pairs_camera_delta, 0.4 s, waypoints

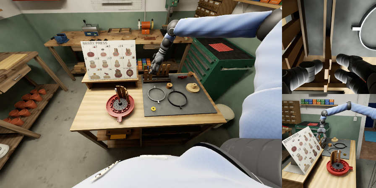R 98 -209 858, -36 64 68, 5 74 -67, 23, tips 0 -23 177, 15 22 178, -15 22 178. Base. Head -10 50. Camera 1539, 0 -64 -77

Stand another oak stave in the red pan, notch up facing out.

position x=+0 y=+10 z=+9 rotation rx=+0.2 ry=-0.2 rz=-0.2 grip=-1 index index_x=+0 index_y=+0 index_z=+0 | base forward=+0 left=+1 turn_left=+0.0 | head pan=+0.7 tilt=-0.1
